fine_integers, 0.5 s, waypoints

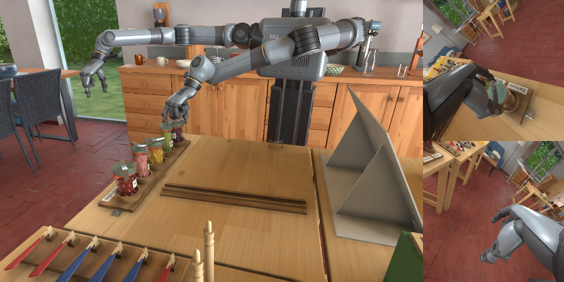R 485 -745 171, 0 0 -100, 100 -9 0, 51, tips 17 0 124, 28 92 125, 6 44 75, -13 40 66. L 510 -314 106, 1 -2 -100, -91 40 -2, 34, tips 16 -14 123, 27 -85 124, 6 -45 64, -14 -43 56. Base. Camera 1310 216 458, -82 -40 -41, -43 90 0
48456,-74469,17103,23145,21238,68,5132,1659,5,12386,2768,9172,12461,560,4402,7466,-1309,4003,6634,51037,-31357,10590,17125,-26264,345,3440,1559,-1433,12332,2710,-8541,12401,560,-4506,6357,-1354,-4254,5607,0,0,0

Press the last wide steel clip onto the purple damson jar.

48817,-74624,16841,23174,21265,40,5155,1659,-12,12388,2794,9150,12463,560,4403,7477,-1333,4043,6600,51178,-31290,11149,17098,-26255,76,1940,2167,-5882,10853,2282,-3532,10742,560,-4463,6358,-1339,-4217,5639,11,0,3
